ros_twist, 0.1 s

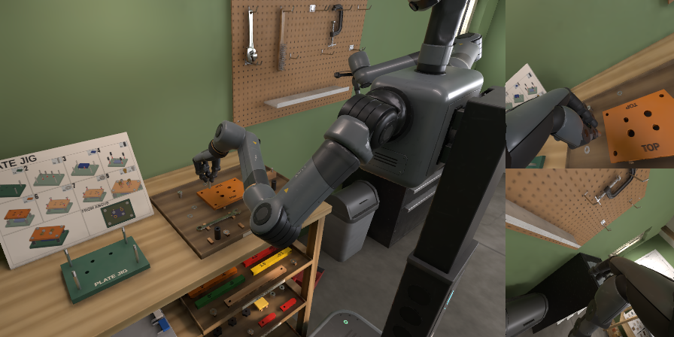R 474 -469 306, -5 -36 -93, 49 -82 29, 96, tips 17 -13 122, 29 106 123, 6 107 125, -18 107 121. L 560 303 126, 0 0 -100, -97 -25 0, 0, tips 17 -37 123, 24 -53 125, 6 -54 124, -14 -43 56. Base. Camera -226 828 687, 64 -59 -49, -67 -74 1

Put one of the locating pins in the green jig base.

right_twist: {linear: {x: 0.000, y: 0.000, z: 0.000}, angular: {x: 0.00, y: 0.00, z: 0.00}}
right_gripper: {position: 0.096}
right_thumb: {thumb_x: 0.000, thumb_y: 0.000, thumb_z: 0.000}
right_index: {index_x: 0.000, index_y: 0.000, index_z: 0.000}
right_middle: {middle_x: 0.000, middle_y: 0.000, middle_z: 0.000}
right_ring: {ring_x: 0.000, ring_y: 0.000, ring_z: 0.000}
left_twist: {linear: {x: -0.005, y: 0.239, z: 0.020}, angular: {x: -0.06, y: 0.00, z: 0.21}}
left_gripper: {position: 0.000}
left_thumb: {thumb_x: 0.000, thumb_y: 0.000, thumb_z: 0.000}
left_index: {index_x: 0.000, index_y: 0.000, index_z: 0.000}
left_middle: {middle_x: 0.000, middle_y: 0.000, middle_z: 0.000}
left_ring: {ring_x: 0.000, ring_y: 0.000, ring_z: 0.000}
cmd_vel: {linear: {x: 0.000, y: 0.000}, angular: {z: 0.00}}
